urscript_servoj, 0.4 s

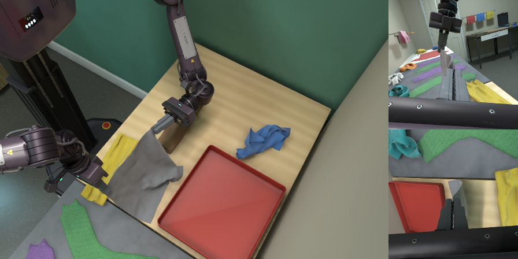R joints 48 65 -73 120 -58 -43 39, 445 -230 1007, 42 0 -91, -91 0 -42, 2. L joints 53 26 -114 52 45 73 -116, 454 14 1002, -24 -97 3, -93 22 -31, 2. Torso joints 906. Base. Camera 817 -381 1957, -24 42 -88, 85 53 2
servoj([0.8447, 1.1306, -1.2682, 2.1024, -1.0184, -0.7498, 0.6729]) # right
rq_move(251) # right
servoj([0.9176, 0.4593, -1.9969, 0.9008, 0.7935, 1.2694, -2.0219]) # left
rq_move(250) # left
set_torso([0.906])
set_base([0.000, 0.000, 0.0000])

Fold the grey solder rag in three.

servoj([0.8448, 1.1312, -1.2680, 2.1029, -1.0194, -0.7487, 0.6723]) # right
rq_move(255) # right
servoj([0.9185, 0.4582, -2.0005, 0.9001, 0.7970, 1.2715, -2.0262]) # left
rq_move(255) # left
set_base([0.000, 0.000, -0.0001])
